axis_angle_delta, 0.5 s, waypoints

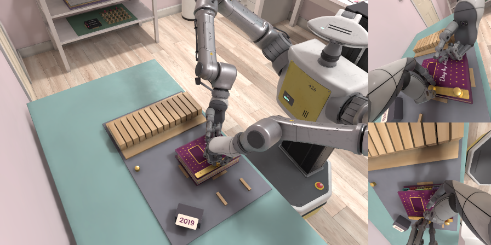R 579 28 84, 62 76 -18, -12 -14 -98, 0, tips 17 39 134, 17 63 135, 7 46 81, -11 43 71. L 592 121 68, 0 0 -100, -67 74 0, 9, tips 16 -35 134, 26 -60 135, 6 -60 135, -11 -46 60. Base. Camera 935 540 853, -30 -59 -75, -89 45 1

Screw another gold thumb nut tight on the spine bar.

right position: 0.1 0.0 -0.2; rotation: 0.02 -0.84 0.55 0.6; gripper: 0.1; thumb: 0.0 0.0 0.0; index: 0.0 0.0 0.0; middle: -0.1 0.3 0.2; ring: 0.0 0.0 -0.1
left position: -0.1 -0.2 0.0; rotation: 0.00 0.01 -1.00 51.3; gripper: 0.0; thumb: -0.1 -1.0 -0.3; index: -0.1 0.4 -0.1; middle: 0.0 0.3 -0.2; ring: 0.0 0.0 0.0
base: 0.0 0.1 0.0
